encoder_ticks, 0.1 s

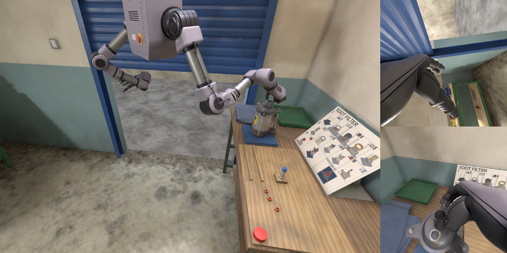R joints 3 27 107 15 -65 66, 544 -402 1127, 35 39 -85, 71 -71 -3, 44, tips 15 17 125, 23 76 126, 5 77 125, -11 40 66, -27 38 59. L joints -57 12 115 -43 -111 73, -87 463 1054, -83 26 -49, -21 -96 -16, 96, tips 15 12 123, 26 -105 124, 5 -106 125, -16 -106 122, -40 -102 103. Torso joints 683. Base. Camera -399 -910 1543, 48 69 -54, 83 -56 1
2085,2360,3268,2223,1311,2794,44,15,17,125,23,76,126,5,77,125,-11,40,66,-27,38,59,1394,2190,3355,1557,784,2879,96,15,12,123,26,-105,124,5,-106,125,-16,-106,122,-40,-102,103,683,0,0,2048

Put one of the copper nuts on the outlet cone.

2094,2377,3295,2237,1277,2805,44,15,17,125,23,76,126,5,77,125,-12,40,65,-27,38,59,1394,2190,3355,1557,784,2879,96,15,12,123,26,-105,124,5,-106,125,-16,-106,122,-40,-102,103,682,0,0,2048
